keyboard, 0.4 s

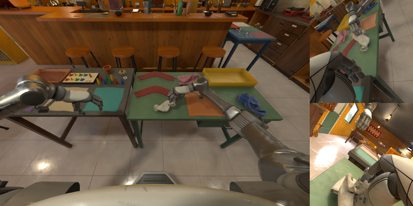R 129 582 508, -41 91 -2, -91 -41 -6, 5, tips 17 43 134, 25 63 134, 6 65 135, -11 60 131. L -342 457 328, 0 100 0, -87 0 -50, 69, tips 12 -8 134, 25 -94 135, 7 -93 135, -11 -94 131. Base. Head 0 50. Camera 1457, 0 77 64, 100 0 0

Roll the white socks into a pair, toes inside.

R> a12 r40 s5 e3 j12 x5 ring 0 -1 0
